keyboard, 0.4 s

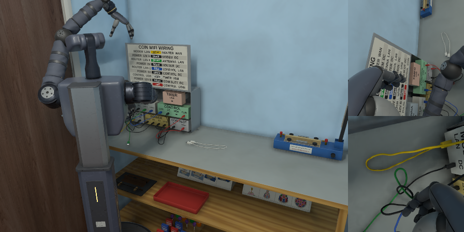R -338 705 1907, 15 69 -71, 0 72 70, 15, tips 16 26 124, 16 69 125, 7 44 74, -10 40 66, -21 39 59. L -313 149 1768, -17 97 15, -98 -15 -15, 96, tips 15 12 123, 21 -106 124, 4 -106 125, -13 -107 122, -28 -104 102. Base. Camera 1599, -1 35 94, 100 3 0

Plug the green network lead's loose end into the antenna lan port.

R> d2 f7 s27 k4 e13 l11 x1
